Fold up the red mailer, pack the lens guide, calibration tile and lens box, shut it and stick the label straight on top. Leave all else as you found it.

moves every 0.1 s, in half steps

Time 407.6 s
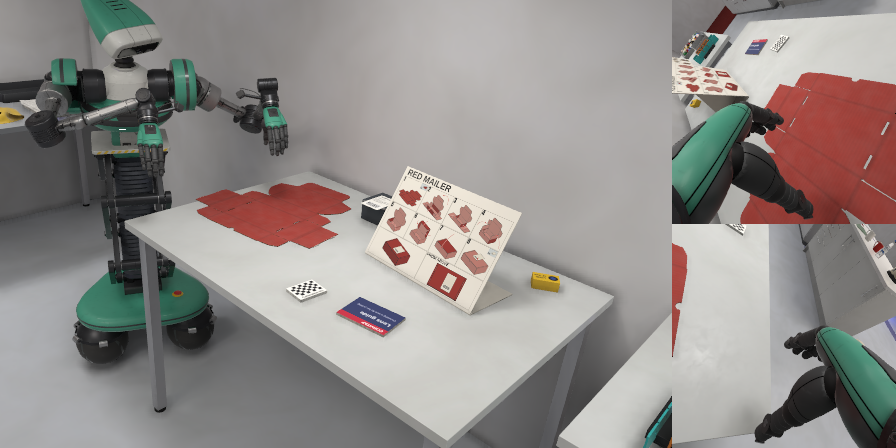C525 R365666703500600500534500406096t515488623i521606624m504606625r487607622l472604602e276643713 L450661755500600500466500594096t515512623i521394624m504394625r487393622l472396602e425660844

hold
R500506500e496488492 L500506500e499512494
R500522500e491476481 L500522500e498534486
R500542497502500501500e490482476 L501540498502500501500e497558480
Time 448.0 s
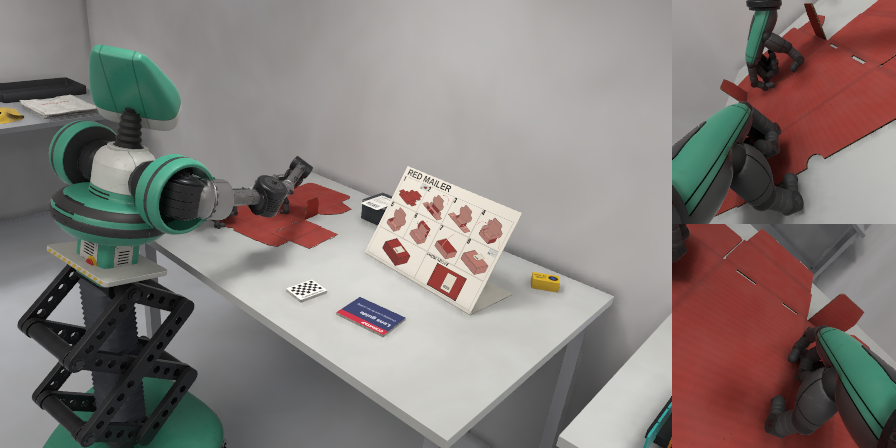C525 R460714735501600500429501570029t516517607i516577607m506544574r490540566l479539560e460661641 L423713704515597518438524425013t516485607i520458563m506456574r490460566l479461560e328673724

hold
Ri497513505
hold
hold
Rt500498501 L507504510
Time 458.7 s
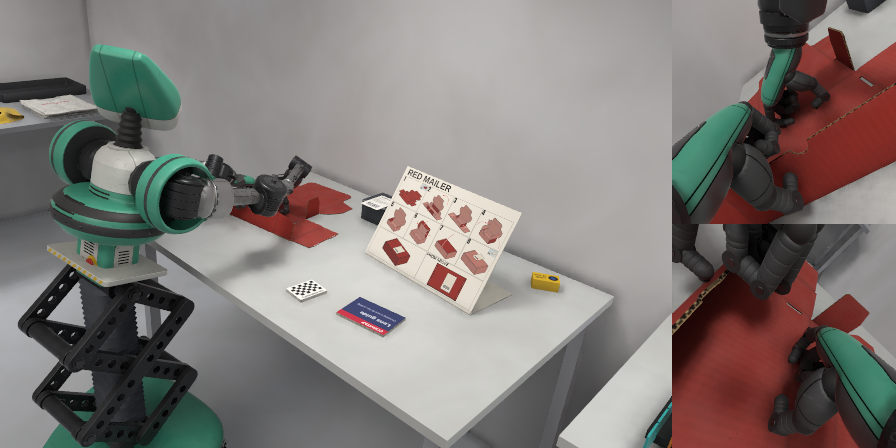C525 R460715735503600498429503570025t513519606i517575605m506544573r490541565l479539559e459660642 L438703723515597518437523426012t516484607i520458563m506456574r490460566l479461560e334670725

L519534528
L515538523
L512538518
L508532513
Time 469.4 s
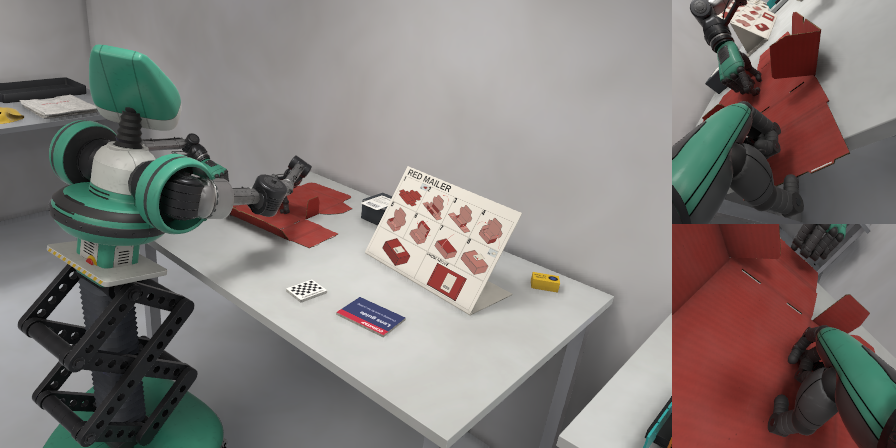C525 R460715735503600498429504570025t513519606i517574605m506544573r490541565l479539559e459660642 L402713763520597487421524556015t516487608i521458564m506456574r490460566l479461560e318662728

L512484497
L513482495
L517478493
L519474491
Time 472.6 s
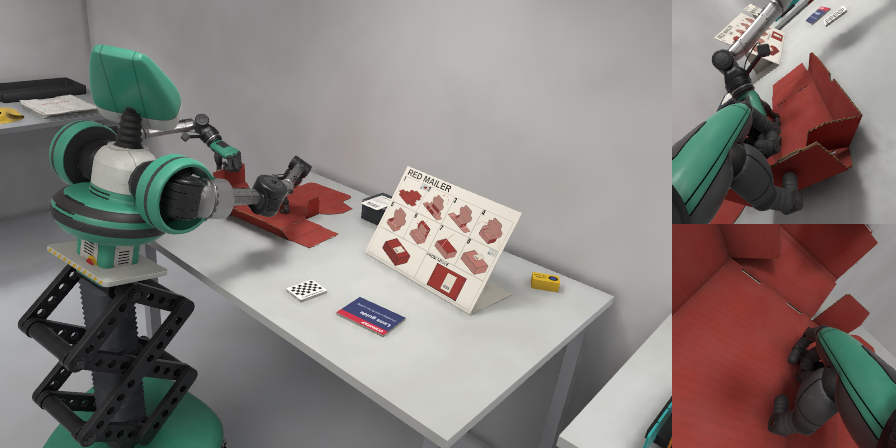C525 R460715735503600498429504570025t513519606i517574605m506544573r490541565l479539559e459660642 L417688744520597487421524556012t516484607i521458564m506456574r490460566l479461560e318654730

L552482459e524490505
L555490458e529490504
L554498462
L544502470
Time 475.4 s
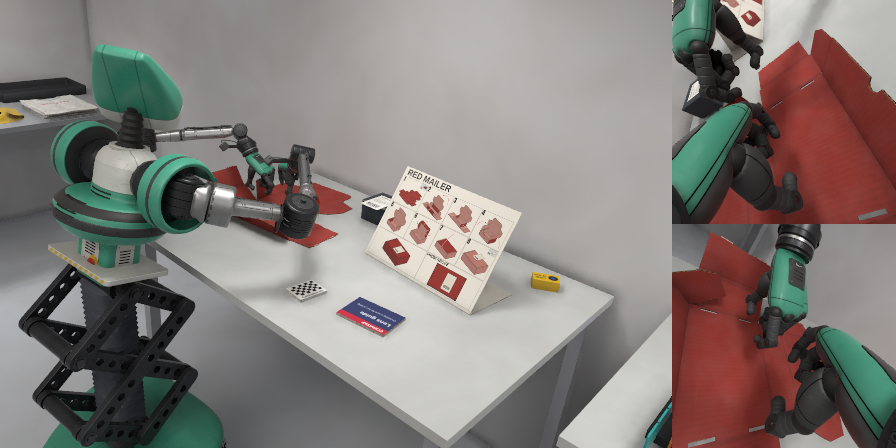C525 R468685714495598519470480593029t516516607i516577607m506544574r490541566l479539560e483658601 L444699732498600500418499557029t516484607i516423608m506456574r490460566l479461560e346652728

R521498429509534504500 L509582494
R518508427509536501500 L502568497502500501500e506522495
R519514425507536500500 L500548497502500501500
R518518424504536501500 L501524498
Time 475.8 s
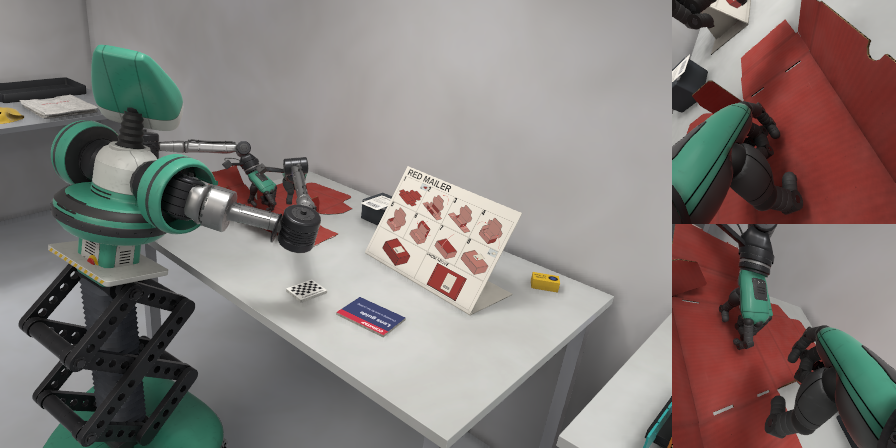C525 R471685701499596527492473596029t516516607i516577607m506544574r490541566l479539560e484657580 L446712732497600501418497557029t516484607i516423608m506456574r490460566l479461560e349657726

R519516425506536502500 L500510500
R519518425507536500500
R517520428506536499500
R509532443503532500500
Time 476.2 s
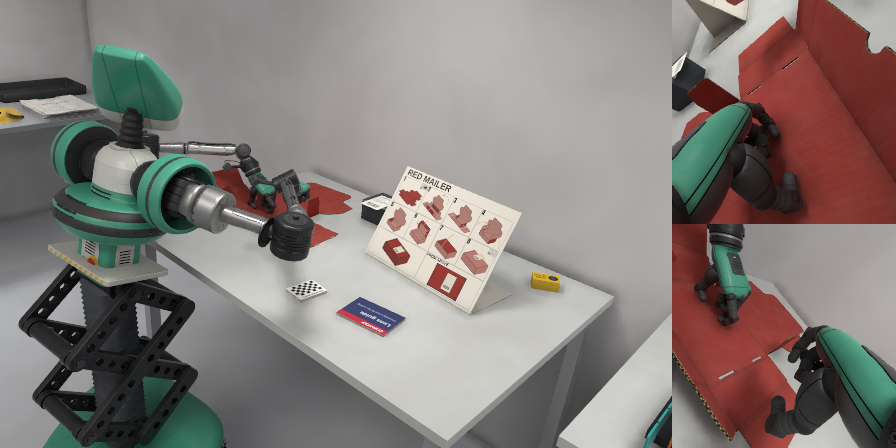C525 R476688685507595531517468593029t516516607i516577607m506544574r490541566l479539560e480652562 L446714731497600502418497557029t516484607i516423608m506456574r490460566l479461560e349658726

R500548458502526501500
R494560471500522500500 L500500500
R490564480500518500500
R482556494500514500500
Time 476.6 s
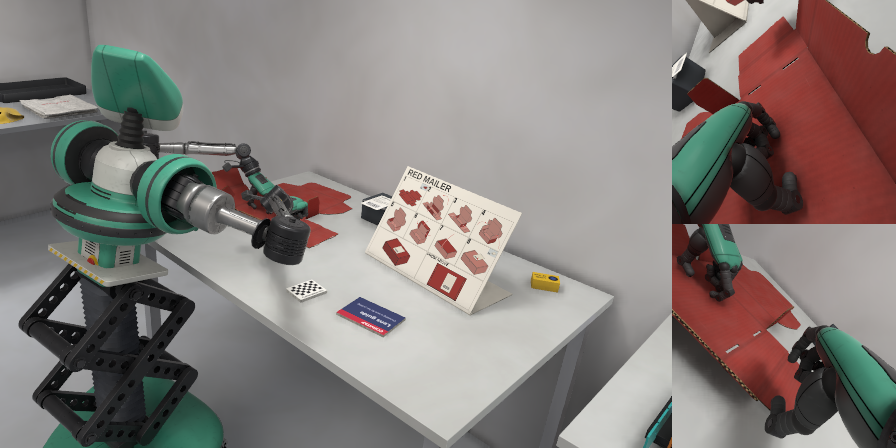C525 R475700677513594531535467588029t516516607i516577607m506544574r490541566l479539560e478653557 L446714731497600502418497557029t516484607i516423608m506456574r490460566l479461560e349658726

R474544509500512500500
R465526522e508532537
R459512527
R464504526498500499500
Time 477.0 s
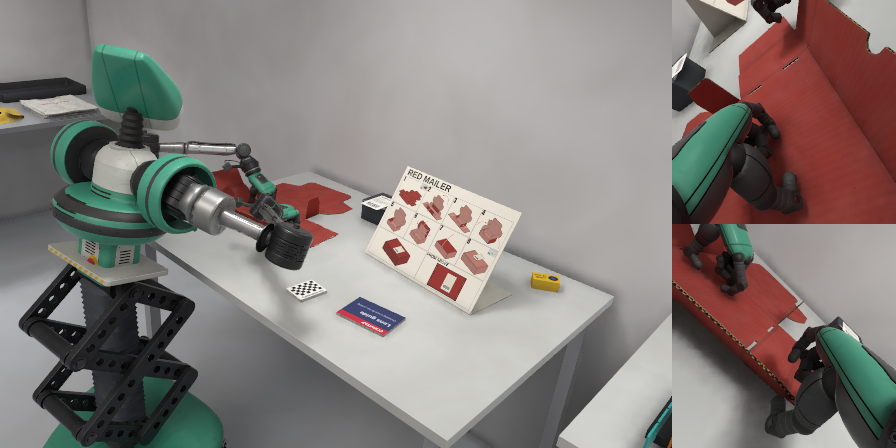C525 R469706680514594530540467585029t516516607i516577607m506544574r490541566l479539560e479660564 L446714732497600502418497557029t516484607i516423608m506456574r490460566l479461560e349657726

R473504517
R486500509
hold
hold
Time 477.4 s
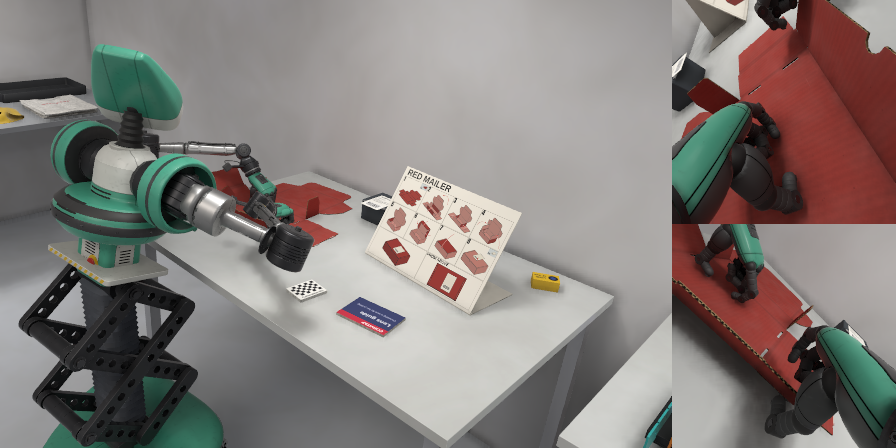C525 R465707683514594529540467586029t516516607i516577607m506544574r490541566l479539560e480663568 L446714731497600502418497557029t516484607i516423608m506456574r490460566l479461560e349657726

hold
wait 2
L497498498
L495496496
hold
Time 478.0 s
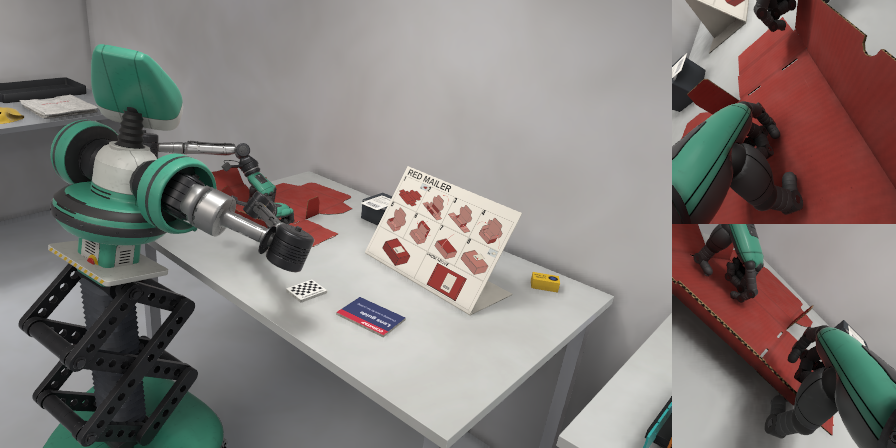C525 R465707683514594529540467586029t516516607i516577607m506544574r490541566l479539560e480663568 L445713731497600502418497557029t516484607i516423608m506456574r490460566l479461560e348657726

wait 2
L501502498
L501506498
L498512499
L497514500
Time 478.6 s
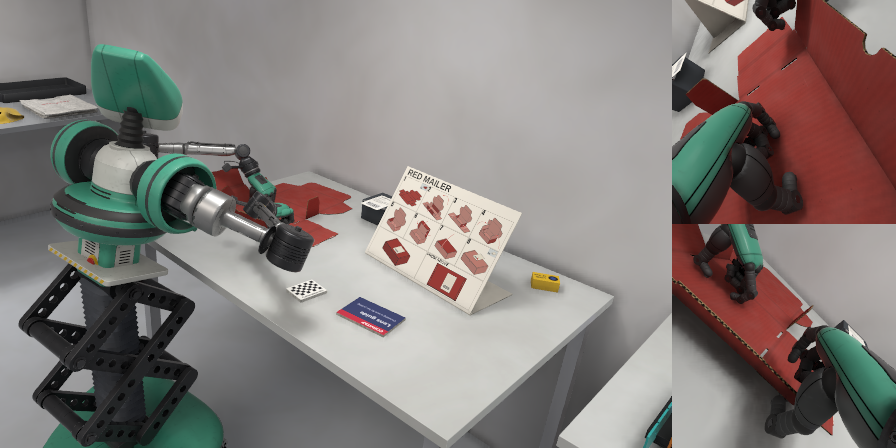C525 R465707683514594529540467586029t516516607i516577607m506544574r490541566l479539560e480663568 L446714731497600502418497557029t516484607i516423607m506456574r490460566l479461560e348658726

R500500500 L497518500
L497522500
L497528500i500499501
L497530500
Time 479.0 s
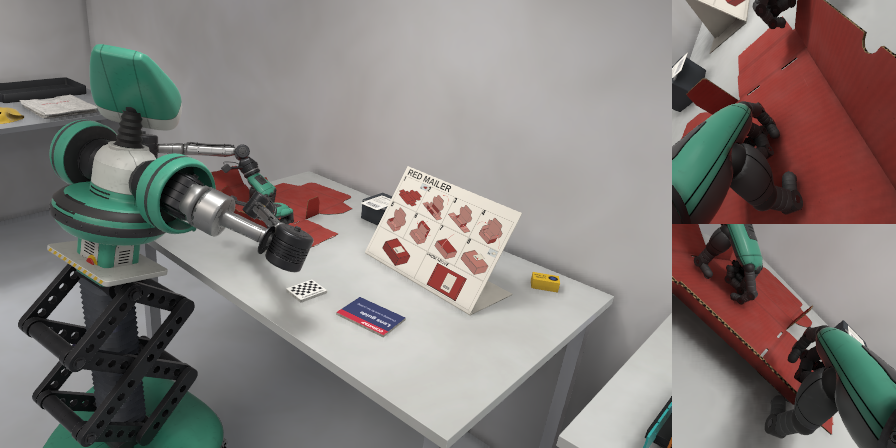C525 R465707682515594530540467586029t516516607i516577607m506544574r490541566l479539560e480663568 L446715731498600502418497557029t516483607i516423606m506456574r490460566l479461560e348658726

L497532500i500499502
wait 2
Ri504494504 L497534500i499499503
hold
Ri504489496
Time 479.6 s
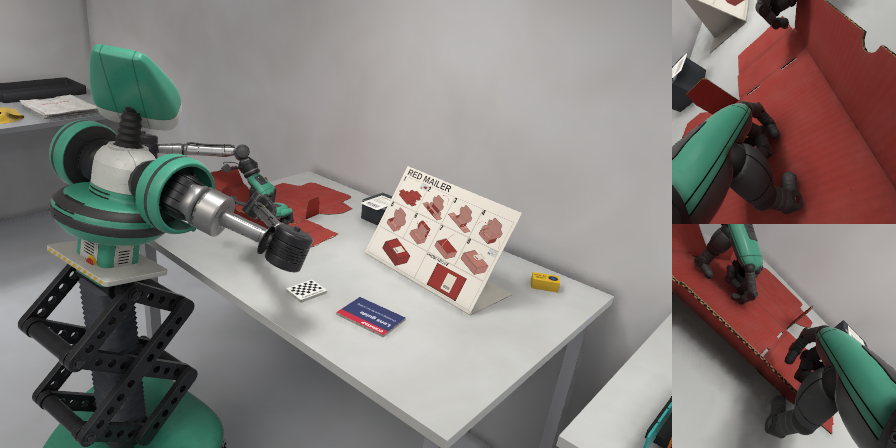C525 R465707682515594530540467586027t516516607i519573611m506544574r490541566l479539560e480663568 L446715731498600502418497557029t516483607i516423606m506456574r490460566l479461560e348658726

Ri503488496 Lt501501500
Ri502489495 Li499499504
Ri501490494
Ri500490493 Li499498504
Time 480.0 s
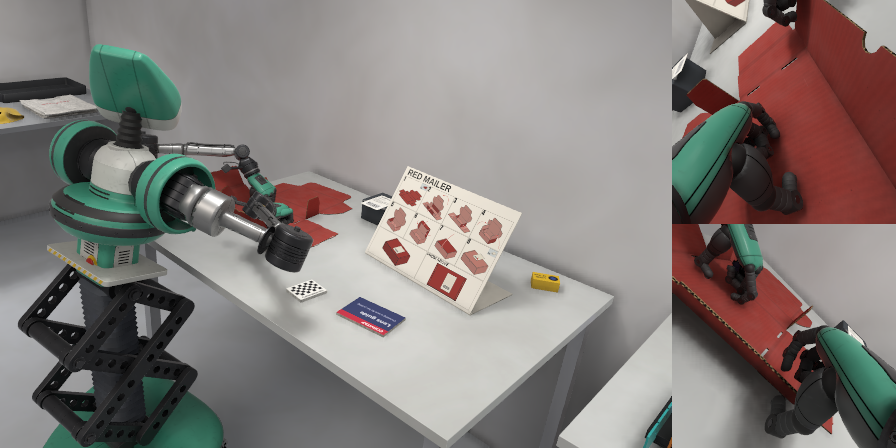C525 R465707682515594530540467586020t516516607i522558604m506544574r490541566l479539560e480663568 L446715731499600502418498557029t516484607i516424607m506456574r490460566l479461560e348658726

Ri499491493
Ri499492492 Lt501500500
Ri499493492 Li499497504
Ri499493492
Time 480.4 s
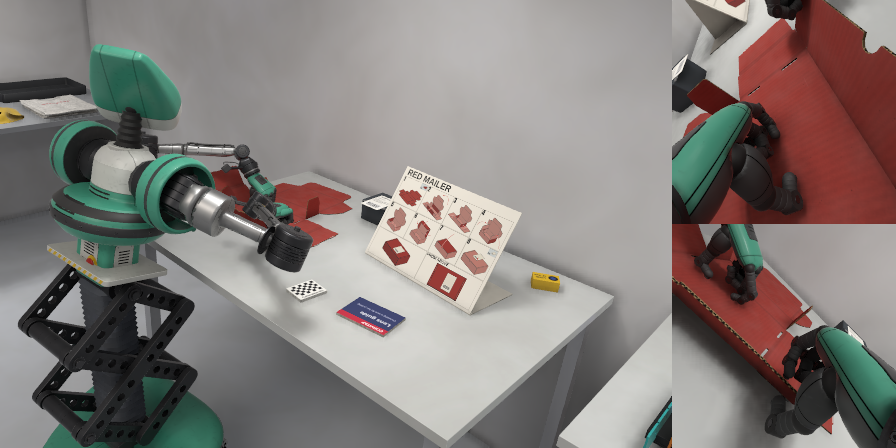C525 R465707682515594530540467586014t516516607i521547593m506544574r490541566l479539560e480663568 L446714731499600502418498557029t516484607i516424607m506456574r490460566l479461560e348659726

Ri499494492 Li499496504
Ri499495491
Ri500495491
R504504505i500496491
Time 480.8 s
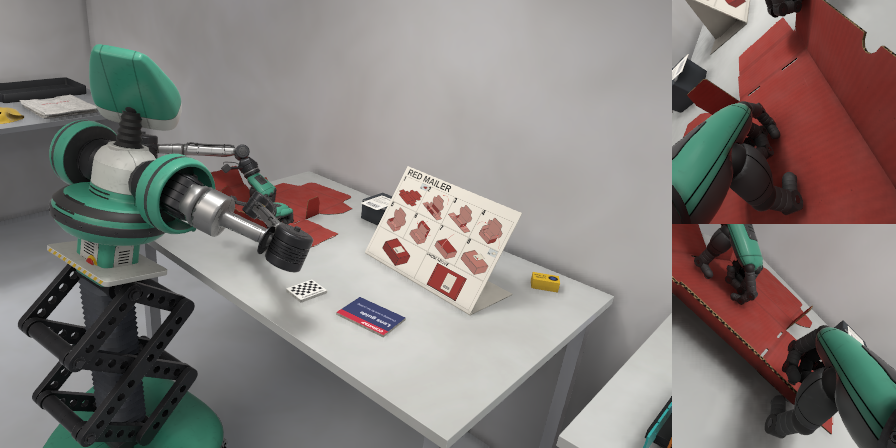C525 R465707682515594530540467586010t516516607i520540582m506544574r490541566l479539560e480663568 L446714731499600502418498557029t516484607i516424607m506456574r490460566l479461560e348659726

R505504506i500497491 Lt501499500i498495504
R505504506i499498491
Ri500499493
Ri500501495 L496536502
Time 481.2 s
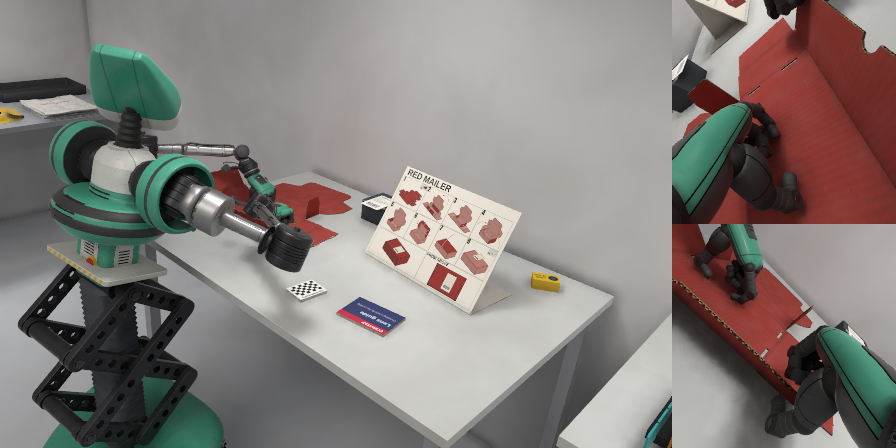C525 R465707683515594530540467586009t516516607i520537571m506544574r490541566l479539560e480663568 L446715731499600502418498557029t516483607i516423607m506456574r490460566l479461560e348659726

Ri500502496 Lt501500500
Ri500502497 Li498495505
R503504502502502501500i500503497 L497536500501500506500
R506502502503500500500i501503497 Lt501501500
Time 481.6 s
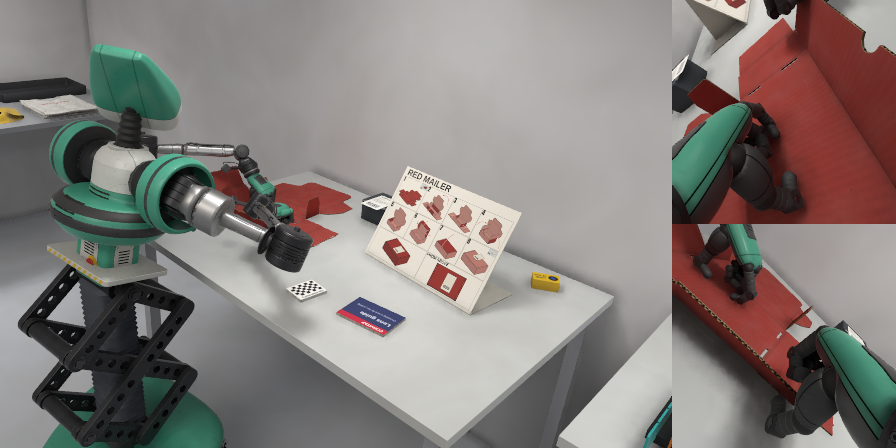C525 R465707683515594530540467585010t516516607i520539566m506544574r490541566l479539560e480663568 L446715731499600502418499557028t516483607i516423607m506456574r490460566l479461560e348659726

R517496507503496500500 Li498494505
R526488516502492501500
R529484525500488500500 Li498493505
R523484529500486500500
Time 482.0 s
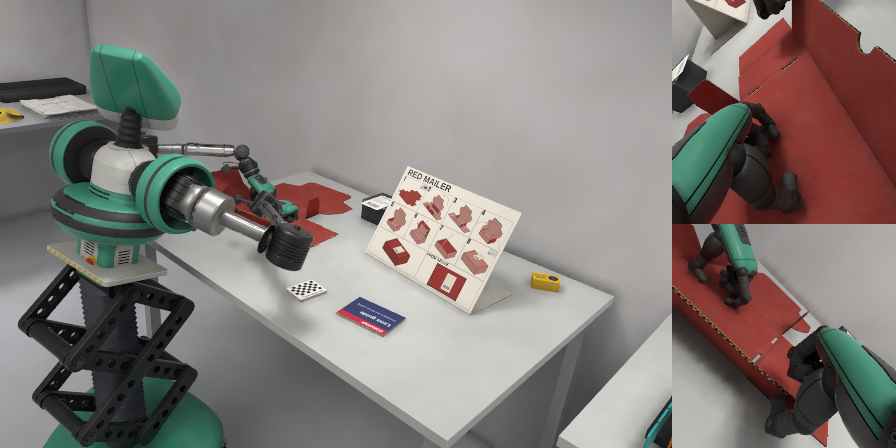C525 R469704685513594532535465587012t516516607i521542564m506544574r490541566l479539560e480661567 L446714731499600502418498557029t516483607i516424607m506456574r490460566l479461560e348659726

R518488530499482502500
R512490531499478502500 Li498492505
R509490531500476500500
R507490532500476500500
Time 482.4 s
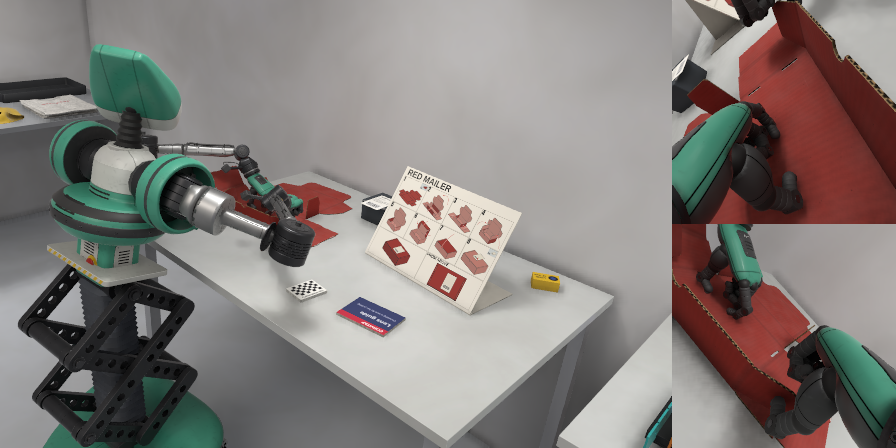C525 R471702691508594533522466591012t516516607i521542564m506544574r490541566l479539560e481660570 L446714731499600502418498557029t516483607i516424607m506456574r490460566l479461560e348659726

R500490534500476500500 Li498491505
R496492536500476500500
R494494535499476502500 Lt501501500
R491494533499476502500
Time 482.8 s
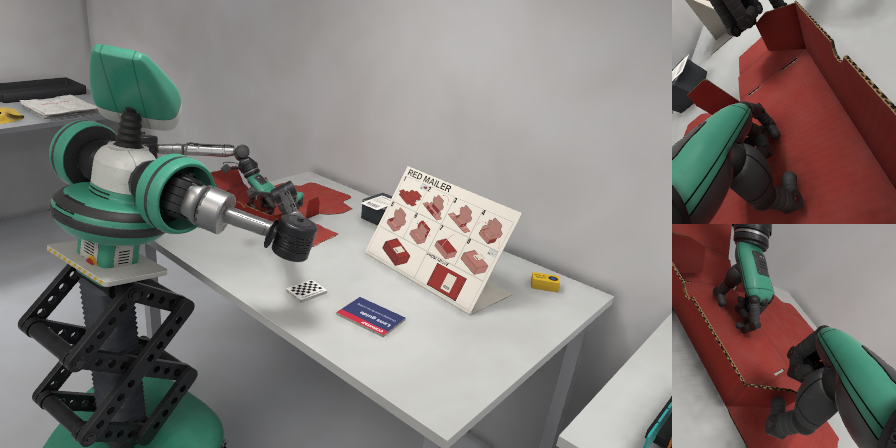C525 R470700697503594534506466594012t516516607i521542564m506544574r490541566l479539560e483659575 L446715731499600502418499557028t516483607i516423607m506456574r490460566l479461560e348659726

R485496531500476500500 Li498490505
R479498529502476501500
R477500528500476500500
R474500526500476500500e503494530
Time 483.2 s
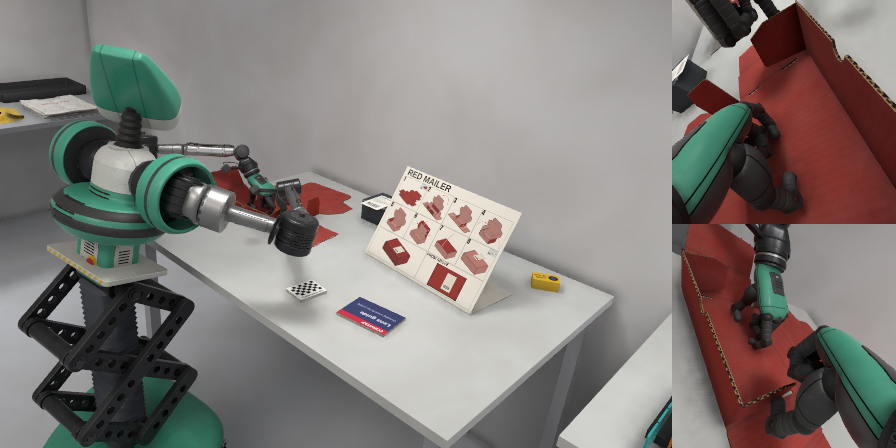C525 R466698702497594534491465593012t516516607i521542564m506544574r490541566l479539560e484659581 L446715731499600502418499557028t516483607i516423607m506456574r490460566l479461560e348659726

R474502519499476502500
R472504512499478502500 Li498489506
R470506511500478500500
R467508508500474500500
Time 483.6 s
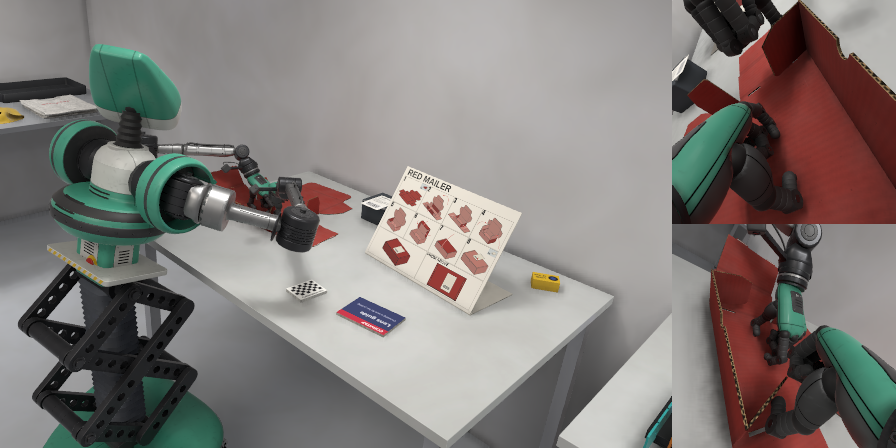C525 R458698706491594533473466590012t516516607i521542564m506544574r490541566l479539560e484659586 L446714731499600502418499557028t516483607i516423607m506456574r490460566l479461560e348659726

R458512504499468502500 Lt501502500
R448518500499466502500 Li497489505
R452524495500472500500
R465524494500480500500 Li497488505
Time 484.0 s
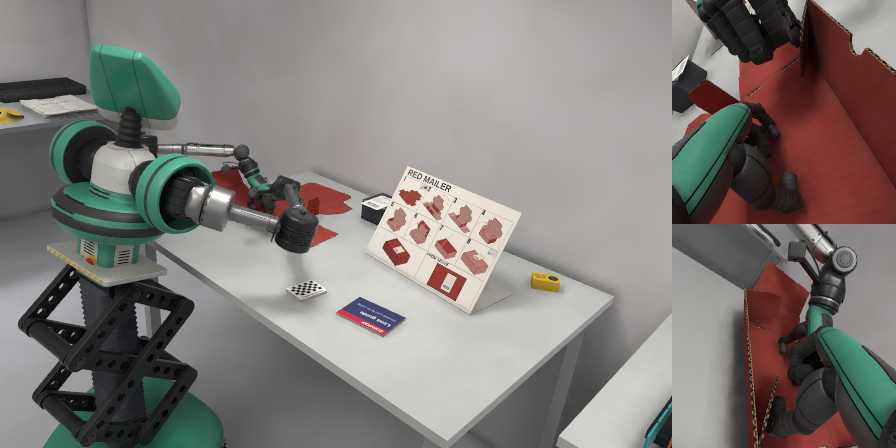C525 R448701705484594530454466582012t516516607i521542564m506544574r490541566l479539560e483662590 L446714731500600501418499557028t516483607i516423607m506456574r490460566l479461560e348659726

R482516497
R503504502 Lt501502501
R529486508499504502500
R550474509499508502500
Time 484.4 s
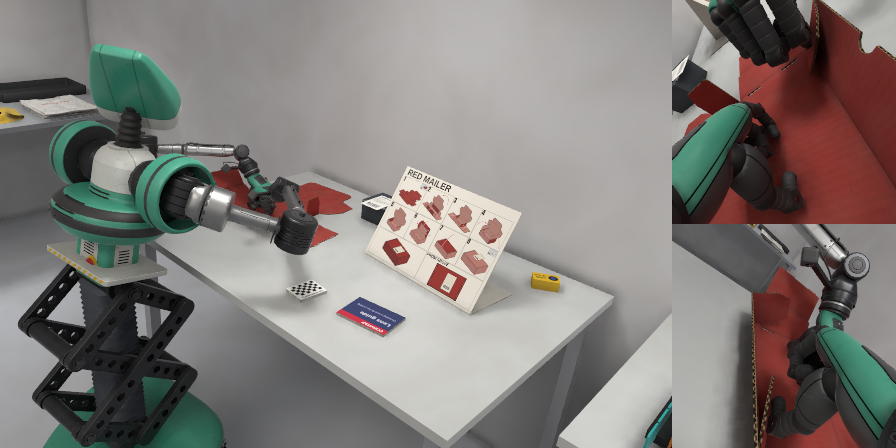C525 R448702705483594530452466581011t516516607i521542564m506544574r490541566l479539560e483663590 L446714731499600501418499557028t516483607i516423607m506456574r490460566l479461560e348659726

R564470504500510500500
R567470492500510500500e506480477
R564468477e507478466 Lt501503500i497488505
R558472468e503482465
